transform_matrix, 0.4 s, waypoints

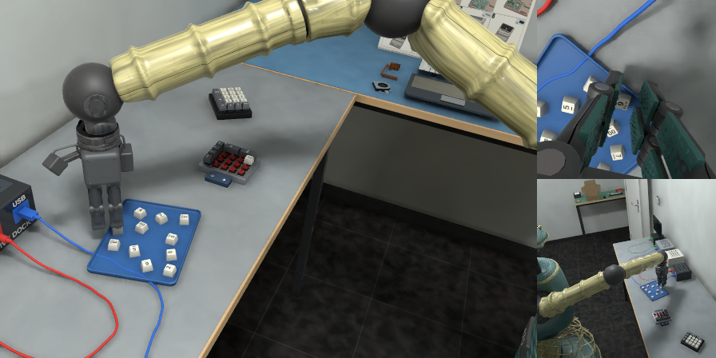R 870 93 49, 0 0 -100, 72 -69 0, 21. Camera 339 600 670, 34 -73 -60, -87 -48 10
matrix: 0.693 0.721 0.000 0.870 0.721 -0.693 0.001 0.093 0.001 -0.001 -1.000 0.049; gripper: 0.021

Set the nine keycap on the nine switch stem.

matrix: 0.686 0.728 0.000 0.868 0.728 -0.686 0.003 0.093 0.002 -0.002 -1.000 0.029
